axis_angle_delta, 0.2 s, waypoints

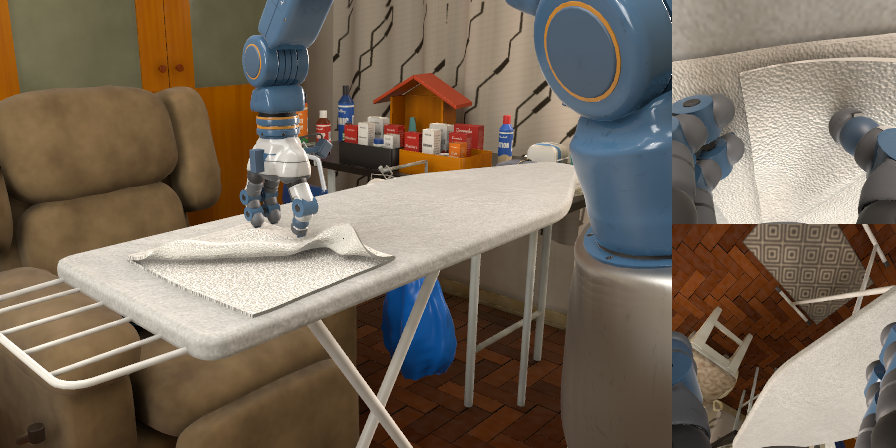R 439 3 1092, 0 0 -100, 0 100 0, 115, tips 0 -72 116, 15 70 117, -15 70 117. L 440 483 922, -2 -1 -100, -75 -66 2, 58, tips 0 41 116, 16 -40 117, -16 -39 117. Camera -496 401 1179, 96 0 -28, 0 -100 -1

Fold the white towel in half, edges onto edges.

right position: 0.0 0.0 0.0
left position: 0.0 0.0 -0.9; rotation: 0.36 -0.90 -0.23 0.1; gripper: 5.8; thumb: 0.0 0.1 0.0; index: 0.0 0.0 0.0; middle: 0.0 0.0 0.0
